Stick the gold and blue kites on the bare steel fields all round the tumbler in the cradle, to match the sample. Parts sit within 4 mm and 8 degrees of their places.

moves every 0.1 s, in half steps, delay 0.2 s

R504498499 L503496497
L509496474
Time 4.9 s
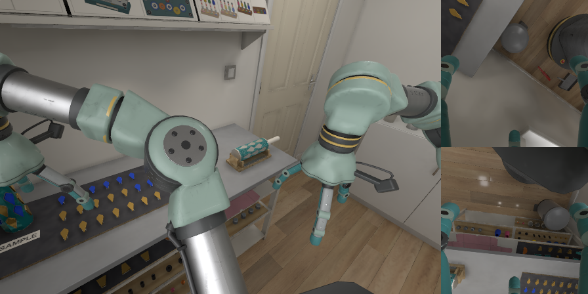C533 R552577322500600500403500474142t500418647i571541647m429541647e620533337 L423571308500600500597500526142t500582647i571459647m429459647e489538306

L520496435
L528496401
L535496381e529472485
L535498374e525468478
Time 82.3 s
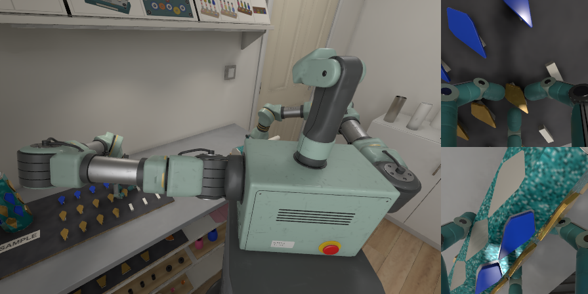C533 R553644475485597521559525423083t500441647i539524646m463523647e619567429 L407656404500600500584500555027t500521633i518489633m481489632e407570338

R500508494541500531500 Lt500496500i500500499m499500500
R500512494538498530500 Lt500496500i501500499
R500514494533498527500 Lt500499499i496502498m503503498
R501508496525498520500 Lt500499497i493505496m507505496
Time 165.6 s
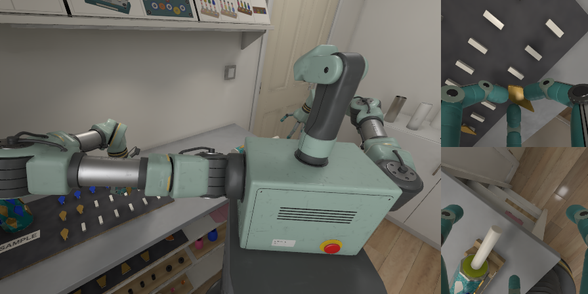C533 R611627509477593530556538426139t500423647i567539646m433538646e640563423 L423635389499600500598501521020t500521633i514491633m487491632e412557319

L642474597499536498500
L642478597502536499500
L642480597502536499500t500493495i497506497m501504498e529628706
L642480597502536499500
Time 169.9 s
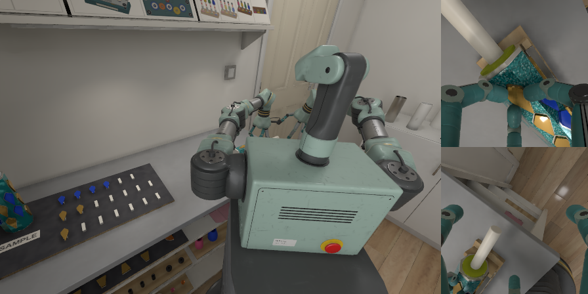C533 R611627509477593530556538426139t500423647i567539646m433538646e640563423 L562636488501600500548500412021t500520632i514491633m485491633e518579432

L497486497t500505500i504498500m496498500
R493494492 L494476494t500508500i510494500m490495500
R467488474497500497500 L479468486500498500500t500506501i510495500m491495500
R436480455491500492500 L456466478500492500500
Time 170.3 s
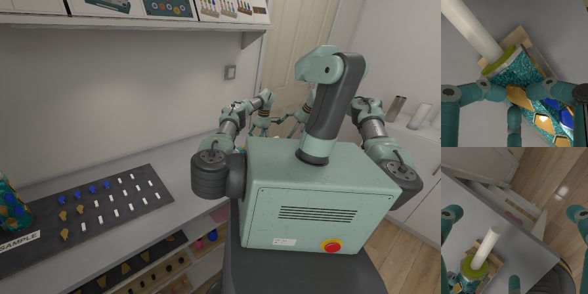C533 R611627510477593530556538426139t500423647i567539646m433538646e640563423 L562635489500600500548499412027t500524631i517489633m483490632e518579432

R407478441486500488500 L422470465500484500500
R390480433483500486500 L397474456500476500500i501500500
R380486428481500485500 L372480445500470500500
R371490426478500484500 L356486439500464500500
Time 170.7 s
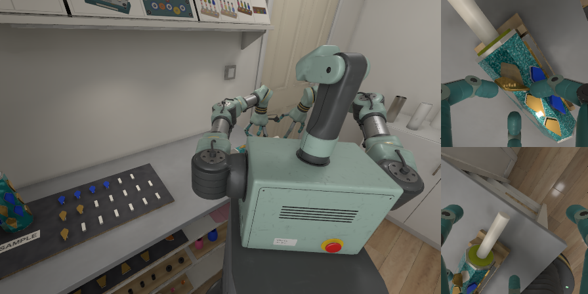C533 R602625503481595525558532425139t500423647i567539646m433538646e639558422 L554630486500600500553500415043t500529632i526485633m475485633e508577434

R367496421476500482500 L344490433500460500500e331528474
R363500421475500480500 L339494430498458501500e333534459
R361508421475500480500 L336498429498458501500
R362514423476500482500 L335498431498458501500
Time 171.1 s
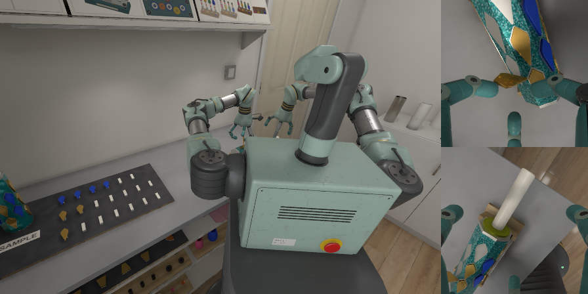C533 R581624491490599514560517422139t500423647i567539646m433538646e627551424 L532628476500600501568501427043t500529632i526485633m474485633e480578432

R373528428476500484500 L335502431498458501500
R391544437479500486500 L337504431498458501500
R423542452484500488500 L339506430498458501500e372516409
R456528472 L341504431498458501500e380516401
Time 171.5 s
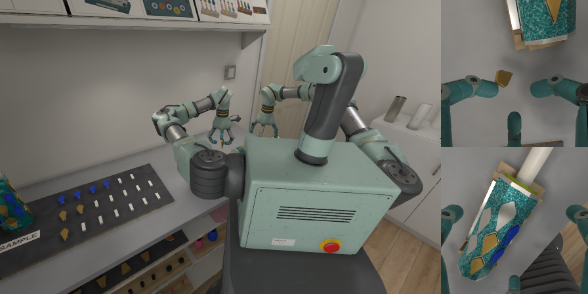C533 R560627479500600500561500421139t500423647i567539646m433538646e608550426 L505629465500600501584500445043t500529632i526485633m474485633e454582423

L340506429498458501500e388514392
L343508431500458500500
L374506442500466500500
L422504463
